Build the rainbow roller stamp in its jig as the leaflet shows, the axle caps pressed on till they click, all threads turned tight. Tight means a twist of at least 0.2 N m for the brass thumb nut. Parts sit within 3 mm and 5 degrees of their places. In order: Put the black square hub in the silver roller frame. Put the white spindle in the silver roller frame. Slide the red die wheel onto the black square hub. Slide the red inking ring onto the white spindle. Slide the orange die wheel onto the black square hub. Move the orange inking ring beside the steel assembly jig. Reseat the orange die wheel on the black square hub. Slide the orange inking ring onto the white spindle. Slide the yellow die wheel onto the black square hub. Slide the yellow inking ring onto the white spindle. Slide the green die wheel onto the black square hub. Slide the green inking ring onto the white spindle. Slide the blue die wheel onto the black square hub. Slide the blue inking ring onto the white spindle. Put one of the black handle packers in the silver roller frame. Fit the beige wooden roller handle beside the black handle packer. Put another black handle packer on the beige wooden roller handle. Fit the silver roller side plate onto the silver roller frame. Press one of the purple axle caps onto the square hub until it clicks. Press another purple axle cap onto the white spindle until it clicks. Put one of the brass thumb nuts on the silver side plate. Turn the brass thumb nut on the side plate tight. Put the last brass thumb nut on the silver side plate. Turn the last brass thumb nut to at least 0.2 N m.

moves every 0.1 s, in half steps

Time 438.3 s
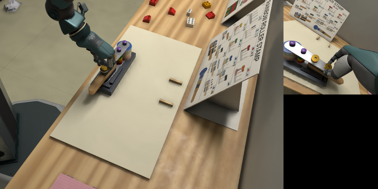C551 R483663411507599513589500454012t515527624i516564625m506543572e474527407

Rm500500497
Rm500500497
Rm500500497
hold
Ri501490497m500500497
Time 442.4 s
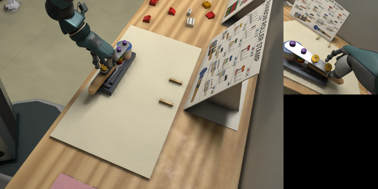C551 R483663411507599513589500454009t499529624i532563626m506543570e475527407

Rt503511499i498490498
Rt508512499i493488497
Rt510507500
Rt510506500
Rt510507499i495493497
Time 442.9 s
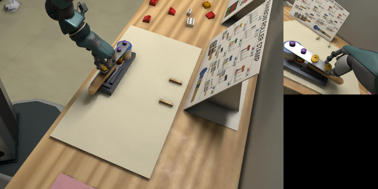C551 R483663411507599513589500454002t502533624i529557625m506543570e474527407

Rt511507498i494493497
Rt512507498i494493497
Rt513507498i494493497
Rt514508498i494493496
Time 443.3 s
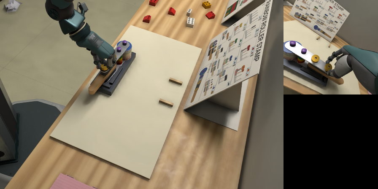C551 R483663411507599513589500454005t503531623i524560626m506543570e475527407

Rt514508498i494492496
Rt514509498
Rt510510498i497490497
Rt510505499i499495498
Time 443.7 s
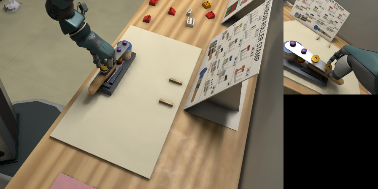C551 R483663411507599513589500454009t505529623i518563625m506543570e475527407

Rt509497501i499503500
Rt508494501i500506500
Ri499505500
Rt502497500
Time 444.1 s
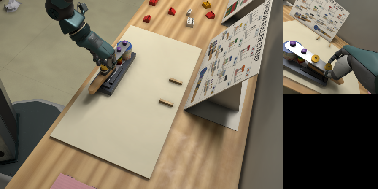C551 R483663411507599513589500454016t513524624i517568625m506543570e475527407

Rt502498500i499501500
Ri499500500
Rt500501500
Rt500501500i499501500m500500503
Rm500499503
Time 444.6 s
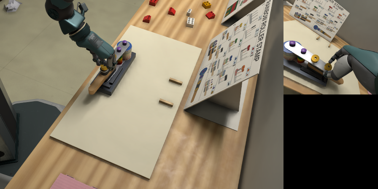C551 R483663411507599513589500454018t515523624i516569625m506543572e474527407

Ri499501500m500500502
R498500499503506499500m500501502
R498500499508512497500
R498500499510516496500
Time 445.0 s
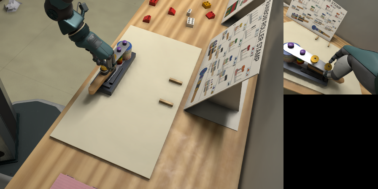C551 R483663411510598516586500449018t515523624i515570625m506544574e474527407

R496500499511516494500
R496500499507512494500
R498500499503506497500
hold
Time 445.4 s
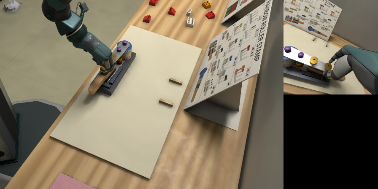C551 R482663411514597520582500443018t515524624i515570625m506544574e475528406

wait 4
Rt500504500i500496500
hold
Rt500504500i500496500
Rt500504500i500495500
Rt501500500i500499500
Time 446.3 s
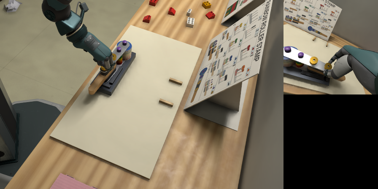C551 R482663411514597520582500443013t515527624i515566626m506544574e475528406

Rt500504499i501495499m500500499
Rt501509497i502491497m500500497
Rt501511497i502489497
Rm500500497
Rt501511497i501489497m500500497
Rt500508498i500492498m500500497
Rt500504499i500495499m500500497
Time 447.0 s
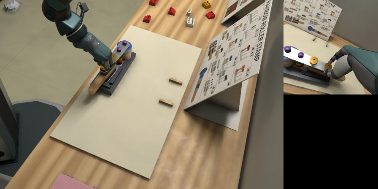C551 R482663411514597520582500443011t515528624i515565625m507544569e475529406

Ri500496499m500500497
Rm500500497
Ri501495499
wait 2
Rt500505499
Ri500494498
Rt501506499
Ri501494499m500501499
hold
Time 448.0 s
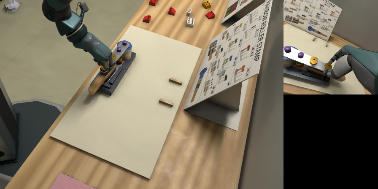C551 R482663411514597520582500443012t515528624i515566625m507545564e475529406

Ri501493499
Rt500506499m500500499
hold
Rt500507499
Rt501509498i502491498m500500501
Rt500498500i500502500m500500502
Rt499495500i500505500m500500503
Rt495496500i505504500m500500503
Rt488500500i511500500m500500503
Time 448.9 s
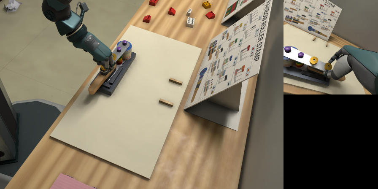C551 R482663411514597520582500443018t514524624i517569625m507545567e475528406

Rt485505500i515494500
Rt487508500i512493500
Rt496509499i504492499m500500501
Rt505511499i496489498
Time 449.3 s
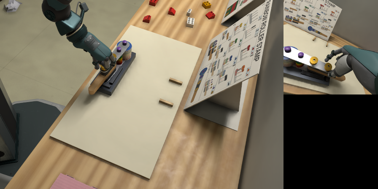C551 R482663411514597520582500443007t498531624i532562625m507545569e475529406

Rt510513499i493487497m500500501
Rt511508500i494491498m500500501
hold
Rt511507499i494492497m500500501
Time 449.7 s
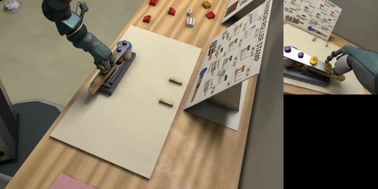C551 R482663411514597520582500443003t502534625i528559626m507545570e475528406

Rt512507498i494492496
Rt513507497i493492496
Rt514508497i493492496
Rt515509497i493491496
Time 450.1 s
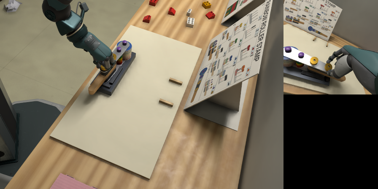C551 R483663411514597520582500443007t503532623i521563625m507545570e475529406

Rt516510497i494490496
Ri497489497
Rt512496501i497502500
Rt512494501i498505500
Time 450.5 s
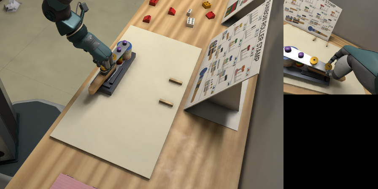C551 R482663411514597520582500443012t512528624i515566626m507545570e475529406

Rt509494501i498505500
Rt500496500i502503500
Rt491499500i509500500
Rt484504500i514496500
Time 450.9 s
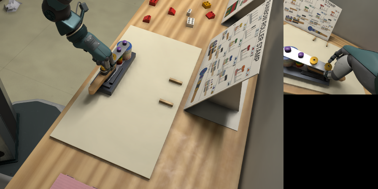C551 R482663411514597520582500443018t510524624i521569626m507545570e475529406

Rt484508500i515493500
Rt491509500i508492500
Rt501510500i500490499
Rt508512499i493488497
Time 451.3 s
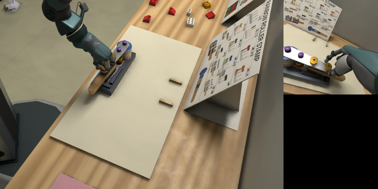C551 R482663411514597520582500443002t500534624i530559625m507545570e475528406

Rt510512498i493488496
Rt511507499i495492497
Ri495492497
Rt511507499i494492497
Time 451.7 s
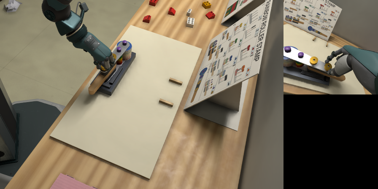C551 R482663411514597520582500443003t502534624i528559626m507545570e475529406

Rt512507498i494492496
Rt513507498i494492496
Rt514508497i494491496
Rt514509498i494491497
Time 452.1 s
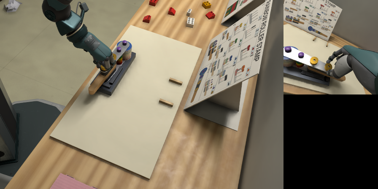C551 R483663411514597520582500443007t505531623i522562625m507545570e475529406

Rt514510497i495490496
hold
Rt508508498i498493497
Rt506500500i499500499
Rt505494500i499506500
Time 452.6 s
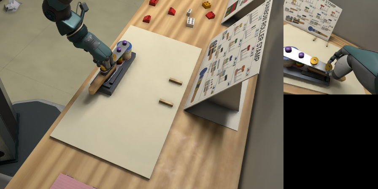C551 R483663411514597520582500443011t508529623i518565625m507545570e475529406

Rt505494501
Rt503496500i499503500
Ri498501500
Rt502499500
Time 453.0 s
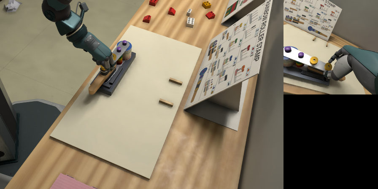C551 R482663411514597520582500443019t514523624i516570625m507545570e475529406

Rt499500500i501500500
Rt500500501i500501500m500499502
Rm499499504
Rt501500500
R500500500499498502500t501499500i499501500m500500502
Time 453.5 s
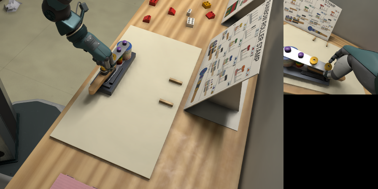C551 R482663411514597520582500443019t514523625i516571625m506544574e475528406

R502500501497494503500
R502500501495492502500
R502500501494490504500
R500500500494492504500
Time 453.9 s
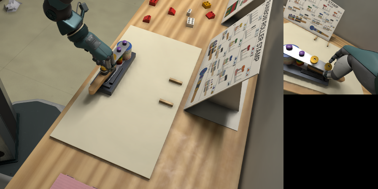C551 R482663411510598517585500447020t515522624i515572625m506544574e474528406

hold
hold
hold
Rt500505500i500496500
hold
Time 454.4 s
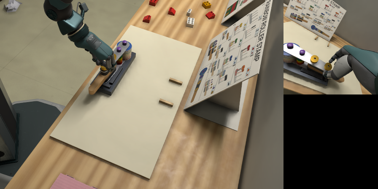C551 R482663410509598516586500449019t515523625i515571625m506544574e474527406

Rt500505500i500496500
Rt500505500i500496500
Rt500500499i500496500
Rt500499500i500496500
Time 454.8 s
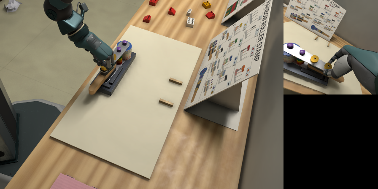C551 R482663410509598516586500449013t515527624i515566625m506544574e474527406

Rt500504499i500498499
R500500500500500500500t501510498i501494498m500500497
Rt501514496i502490497
Rt501513497m500500497
Rm500500497
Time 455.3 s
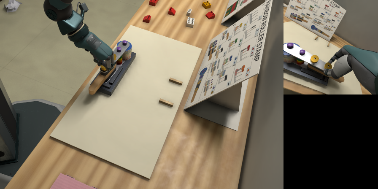C551 R482663410509598516586500449010t516529624i516566625m507544571e474527406

R502498501t500511497m500500497
Rm500500497
hold
Rt501511497m500500497
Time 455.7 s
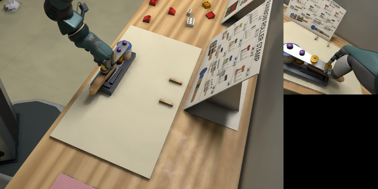C551 R482663410509598516586500449010t515529624i516566625m507544568e474527406

hold
Rm500500497
hold
Rm500501498
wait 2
Rt501507498i501493498m500499501
Rt500496500i500504500m500499503
